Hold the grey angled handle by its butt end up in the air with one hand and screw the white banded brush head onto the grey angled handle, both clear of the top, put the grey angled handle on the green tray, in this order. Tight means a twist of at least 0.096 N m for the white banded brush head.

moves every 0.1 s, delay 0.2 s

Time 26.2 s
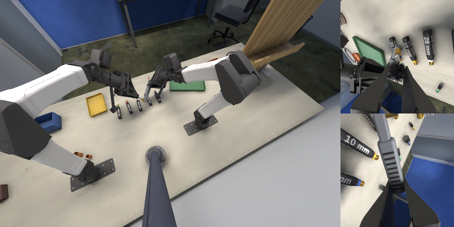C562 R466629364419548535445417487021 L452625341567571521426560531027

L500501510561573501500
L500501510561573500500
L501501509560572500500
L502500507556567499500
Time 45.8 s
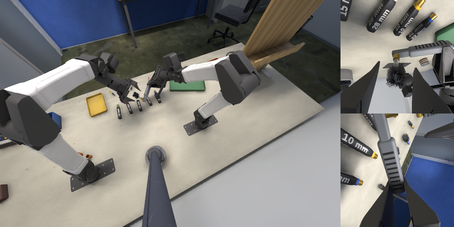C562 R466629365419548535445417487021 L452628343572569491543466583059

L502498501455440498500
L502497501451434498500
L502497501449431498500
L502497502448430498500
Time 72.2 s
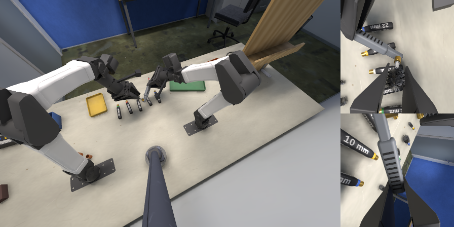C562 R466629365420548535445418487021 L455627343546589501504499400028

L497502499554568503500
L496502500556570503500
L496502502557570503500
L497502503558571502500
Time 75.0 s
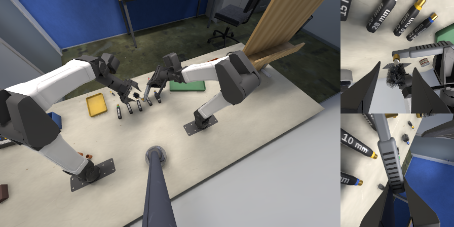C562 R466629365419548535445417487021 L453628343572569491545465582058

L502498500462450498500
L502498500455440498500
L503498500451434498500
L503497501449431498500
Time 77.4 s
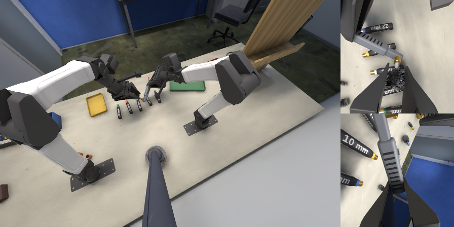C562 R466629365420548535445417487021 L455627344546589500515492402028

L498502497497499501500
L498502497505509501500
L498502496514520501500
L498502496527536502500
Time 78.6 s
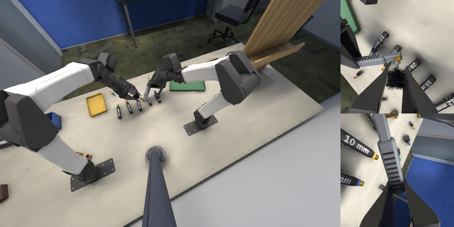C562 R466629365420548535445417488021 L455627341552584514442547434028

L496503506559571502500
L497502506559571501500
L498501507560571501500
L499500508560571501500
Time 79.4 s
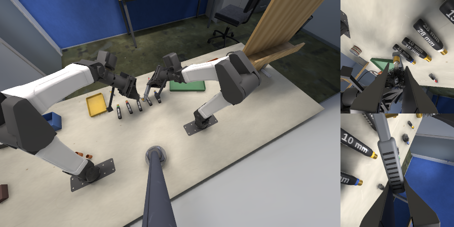C562 R466629365419547535446417486021 L453629341570570511447541574028

L504496508557571497500
L505496507552566497500
L506495505545557497500
L506495503533543497500
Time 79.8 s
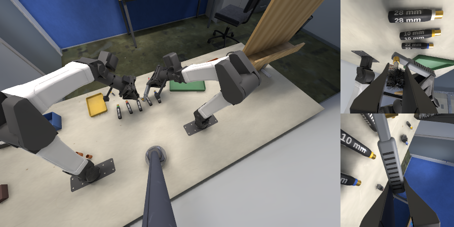C562 R466628365419547535446417486021 L452629342573568499504496600028

hold
hold
hold
L505497501504505497519
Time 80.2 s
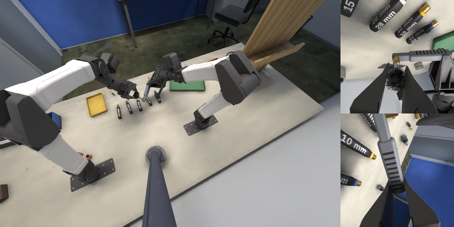C562 R466628365419547535446417486021 L452629343571570491542468585028

hold
hold
hold
L503498501500499498512
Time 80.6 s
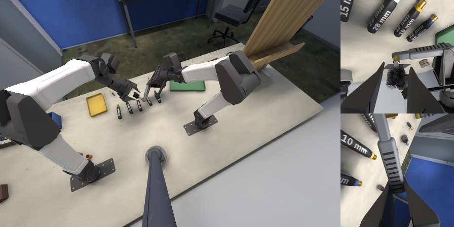C562 R466629365419547535446417487021 L452628343571569490545465582047

L503499501493491498500
L503499500485480498500
L503499500474466498500
L502498499465453498500
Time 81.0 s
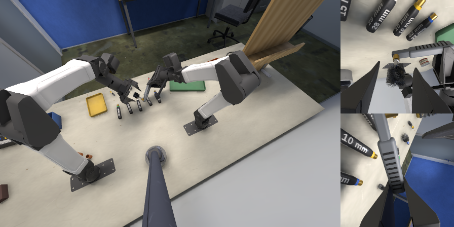C562 R466629365419548535445417487021 L453628343572569491543466583059

L502497500458444498500
L502497500454439498500
L503497501452436498500
L503497501451434499500
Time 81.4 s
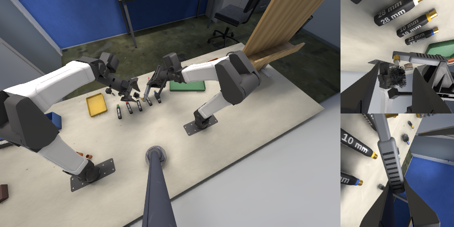C562 R466629365419548535445417487021 L453629342574567499508493599059

L503497502451434499500
L502497503451434499488
L502497503455439499500
L502497503461447499467
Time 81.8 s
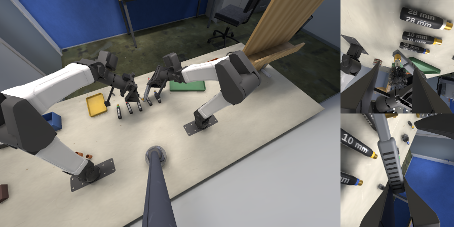C562 R466629365419548535445417487021 L453628342572568511454535582059

L501498503472461500500
hold
L502498502490486499495
hold
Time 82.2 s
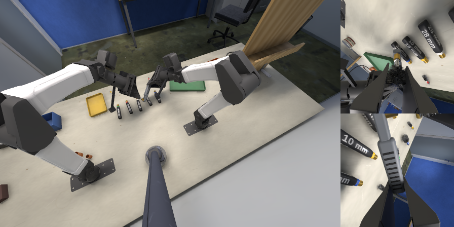C562 R466629365419548535446417487021 L453628342565574518426556537028

hold
L501498502500499499500
L501499502507508499500
L500499502516519499500
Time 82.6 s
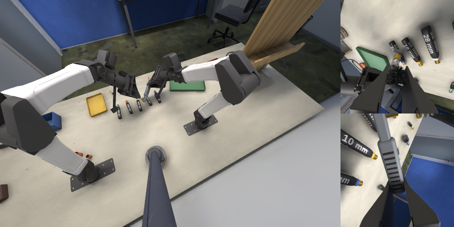C562 R466629365419548535446417487021 L453628342564575519424558528028

L500499502527534499500
L500499502537547500500
L500498503545556500500
L500498504549561500500
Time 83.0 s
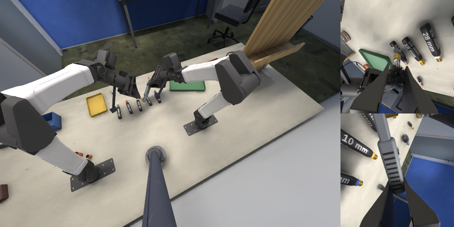C562 R466629365419548535446417487021 L454628342568572516432553551028

L500498504552564500500
L500499505553566501500
L501499505554567500500
L502499505553567500500
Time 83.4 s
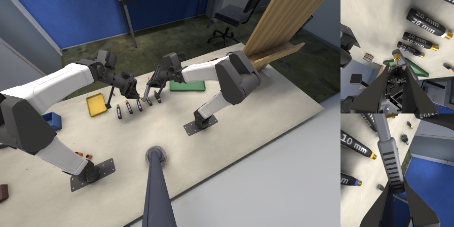C562 R465628365419547535446417486021 L453628342573568508465527590028

L501499503549561500508
L501499502543554500505
L502498502533541499500
hold
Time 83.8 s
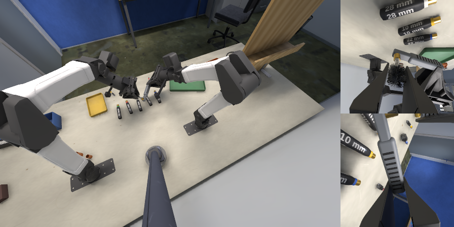C562 R466628365419546536446417486021 L453628343574567496518485597029

hold
hold
L500500502506506500500
hold
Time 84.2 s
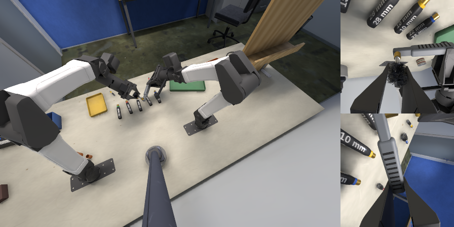C562 R466628366419547536446417486021 L453628343573568491541467585027

hold
L500500502504504500521
hold
hold
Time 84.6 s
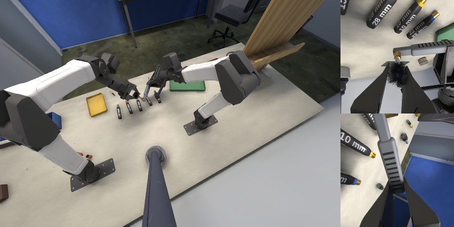C562 R466628366419547536446417486021 L453628343573568490543466584027

hold
L499498501501500501500
L496495501499498501500
L492488500496495501500
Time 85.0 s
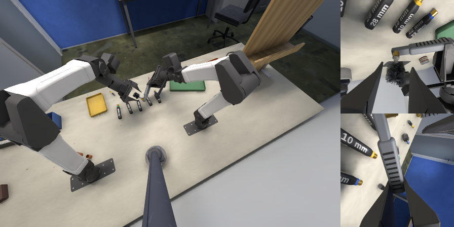C562 R466629365420548536445417487021 L453628343573568490545464582048

L487480498492491501500
R503501501499501499500 L481474496488487501500
R507502504497501498500 L478469492485483500500
R516504509495503495500 L476467490482481500500
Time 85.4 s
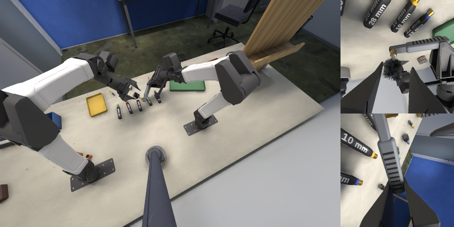C562 R466629365420548536445417487021 L452624345573568493541464584048

R528505515493505491500 L478467488481480499500
R540508520489506487500 L482472487482482499500
R550512522486507484500 L487479486484485499500
R556516522483507481500 L492487487487490499500
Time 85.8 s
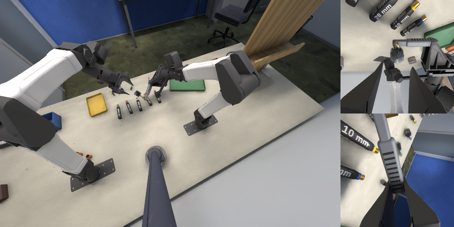C562 R470629370424551539442419493021 L444615345574567498526474593048

R559520519480508479500 L496492490
R560521516479507479500
R560520514478508479500
R562520514478508479500 L501499496497498499500
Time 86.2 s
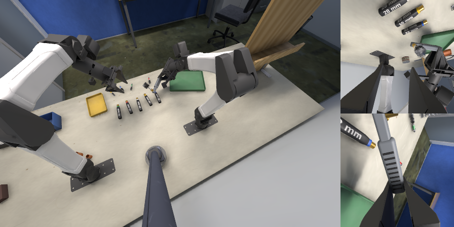C562 R486630382437566541430429509021 L442611343574567498517484597048

R563519514479508479500
R563518515479509479500
R562516515479509478500
R562514516479509478500
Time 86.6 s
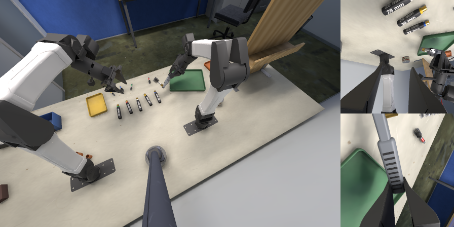C562 R503634391455582534421445528021 L441611342574567498516486598048

R564512515479509478500
R563513514480509479500
R558515511481509481500
R548520507483507484500
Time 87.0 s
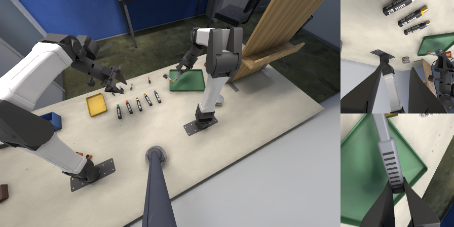C562 R523638402477594523417468546021 L441611342574567498516486598048

R537526504487505488500
R524529501491503492500
R513529499
R506525501
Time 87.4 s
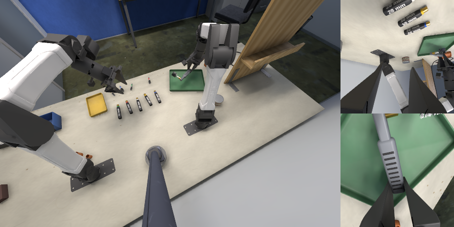C562 R534644406490599513418484555021 L441611342574567498516486598048

R502519503
R501513505
hold
hold
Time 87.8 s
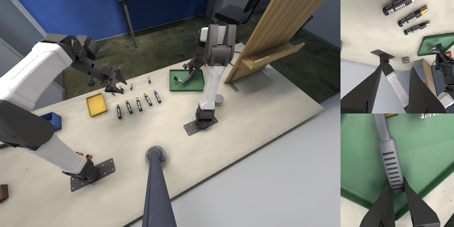C562 R536651405492599508418489556021 L441611342574567498516486598048

hold
hold
R501503500
R501505500
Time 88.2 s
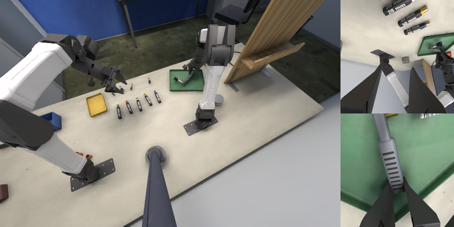C562 R536652406492599510418488556021 L441611342574567498516486598048

R501508500
R501509501
R501509501
R501508502501500500516
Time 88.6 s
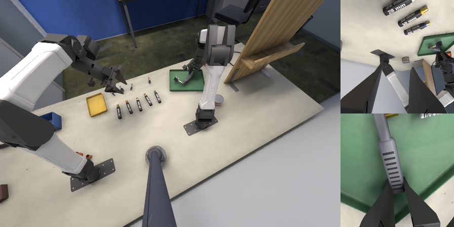C562 R536653406492599509418489556021 L441611342574567498516486598048

hold
hold
R500503502
R500502502
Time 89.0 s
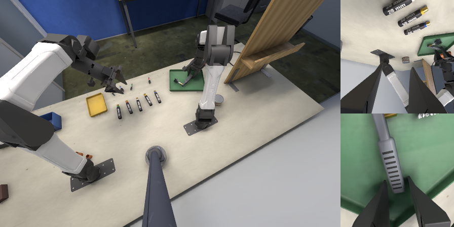C562 R536654406492599510418488556037 L441611342574567498516486598048

R501498501
R501491500
R501479500
R501465499
R501454497
R502450492
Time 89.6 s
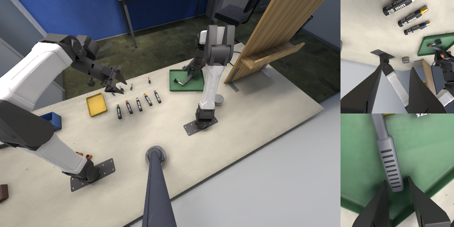C562 R536652407493599511418488556037 L441611342574567498516486598048

R503456487
R503466484
R502479485
R501489488
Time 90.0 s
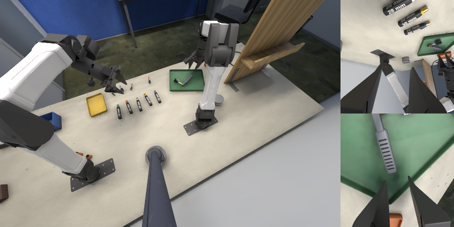C562 R537638408493599514418486556037 L441611342574567498516486598048

hold
hold
hold
hold
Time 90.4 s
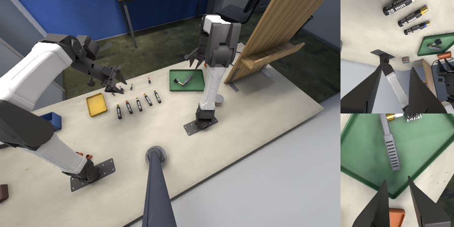C562 R537635406493599511418488557037 L441611342574567498516486598048

hold
hold
hold
hold
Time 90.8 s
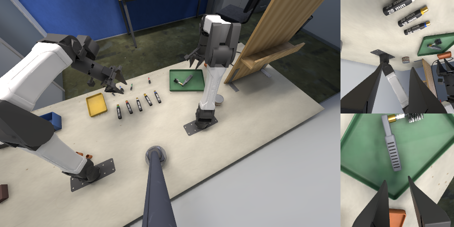C562 R537635405493599510418488557037 L441611342574567498516486598048

hold
hold
hold
hold
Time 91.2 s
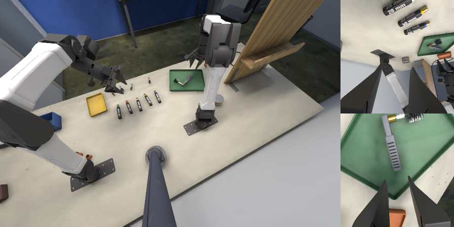C562 R537635405493599510418488557037 L441611342574567498516486598048

done
